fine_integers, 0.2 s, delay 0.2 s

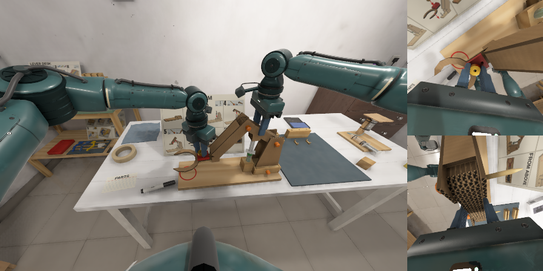R 511 -196 238, 0 -2 -100, 99 15 0, 35. L 483 10 154, 2 -8 -100, -64 -77 5, 22. Base. Head 0 38. Camera 115 0 516, 79 0 -62, 0 -100 0
51129,-19568,23841,20373,23688,-246,3505,48261,1014,15408,28932,-10445,662,2217,0,0,0,5,6638

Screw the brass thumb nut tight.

51145,-19563,23860,20365,23652,-195,0,48209,1215,15296,21192,-22500,1013,0,8,-5,0,11,6635
